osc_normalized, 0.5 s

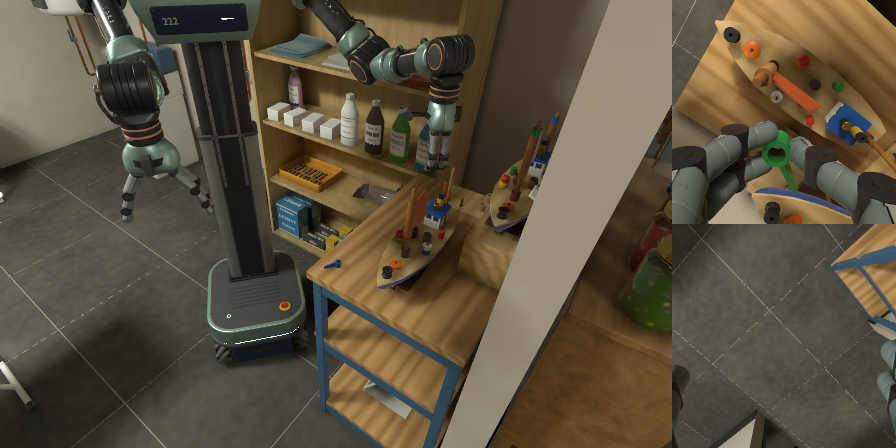R 614 -88 350, 0 0 -100, 0 100 0, 126, tips 0 -75 146, 12 74 147, -12 74 147. L 549 483 343, 1 0 -100, -96 29 -1, 7, tips 0 11 145, 12 -12 146, -12 -15 146. Base. Camera 1268 88 785, -77 18 -62, 23 97 0

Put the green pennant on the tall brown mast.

[0.000, 0.000, 0.000, 0.000, 0.000, 0.000, -1.00, 0.000, 0.000, 0.000, 0.000, 0.000, 0.000, 0.000, 0.000, 0.000, 0.027, -0.111, -0.045, -0.005, -0.020, 0.557, 1.00, 0.000, 0.000, 0.000, 0.000, 0.000, 0.000, 0.000, 0.000, 0.000, 0.000, 0.000, 0.000]
